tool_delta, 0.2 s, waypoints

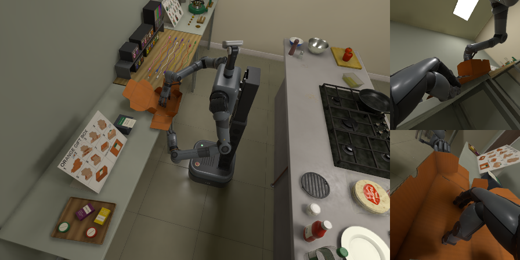R -146 1283 1308, -2 100 0, -37 -1 -93, 81, tips 16 -2 124, 28 96 125, 6 96 124, -17 97 121. L -87 1320 1018, -27 38 88, 11 93 -36, 0, tips 16 -40 123, 24 -51 125, 6 -50 125, -13 -51 121. Base. Camera 2161, 6 78 62, 100 -7 0

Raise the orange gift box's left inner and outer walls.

R501497510502501500501t501500500i500500500m500501501r500500500 L498480493500504502500t501498500i500503499m500500500r500500500
